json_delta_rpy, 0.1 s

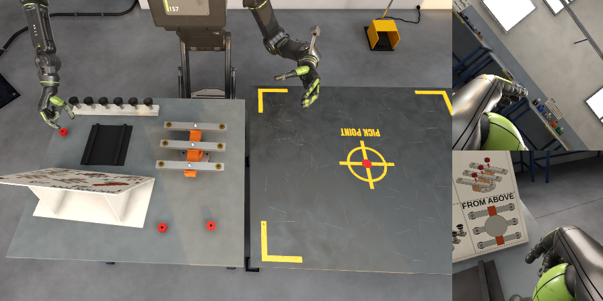R 453 -478 118, 41 48 -77, 77 -63 2, 29, tips 15 16 124, 15 78 125, 7 43 74, -10 40 66, -22 39 59. L 455 354 342, 61 -78 13, -76 -62 -17, 96, tips 15 12 123, 21 -106 124, 4 -106 125, -13 -107 122, -28 -104 102. Base. Camera 989 200 965, -45 -4 -89, -5 100 -3

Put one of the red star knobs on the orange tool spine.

{"right": {"position": {"x": -5.4, "y": -20.6, "z": -9.3}, "rotation": {"roll": -0.8, "pitch": 0.7, "yaw": 0.0}}, "left": {"position": {"x": 0.0, "y": -0.3, "z": 0.1}, "rotation": {"roll": 0.1, "pitch": -0.1, "yaw": 0.0}}}
